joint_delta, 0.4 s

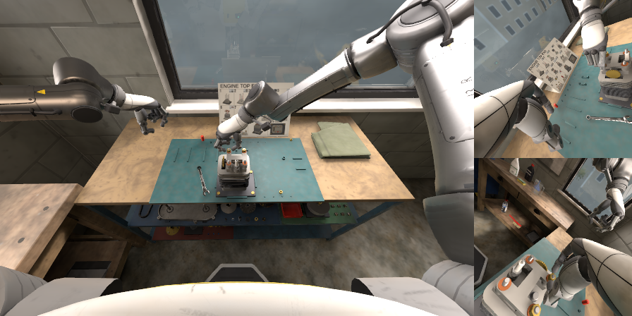R joints 107 39 -128 98 1 25 81, 554 33 211, 0 3 -100, -18 98 3, 9, tips 17 33 122, 18 68 123, 7 47 76, -10 44 70. L joints 85 89 -90 129 77 -40 31, 580 287 297, 0 0 -100, -81 58 0, 13, tips 16 -30 123, 18 -72 124, 7 -47 80, -11 -44 71. Torso joints 825. Base. Head 0 50. Camera 133 2 669, 64 0 -77, 0 -100 0

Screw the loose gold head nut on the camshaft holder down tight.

R504510496534516431539501t500500500i500500500m500500504r500500501 L500500500500500500500499t500500500i500500500m500500500r500500500 B500500500
